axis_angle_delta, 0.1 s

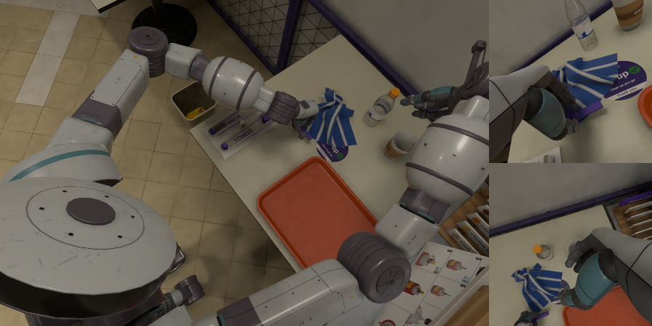R 958 -40 1109, -28 56 -78, 68 -46 -57, 46, tips 21 25 153, 34 91 155, 9 91 154. L 786 170 815, 1 0 -100, -99 -12 -1, 14, tips 22 -39 153, 34 -73 155, 9 -73 155. Base. Camera 287 -149 1884, 21 26 -94, 84 -54 3

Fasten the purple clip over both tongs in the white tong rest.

right position: 0.0 0.0 0.0; gripper: 4.6; thumb: 0.0 0.0 0.0; index: 0.0 0.0 0.0; middle: 0.0 0.0 0.0
left position: 0.0 0.0 3.3; rotation: 0.35 0.90 -0.27 0.1; gripper: 0.1; thumb: 0.3 -2.8 -1.1; index: -0.2 1.5 -0.6; middle: -0.1 1.4 -0.7
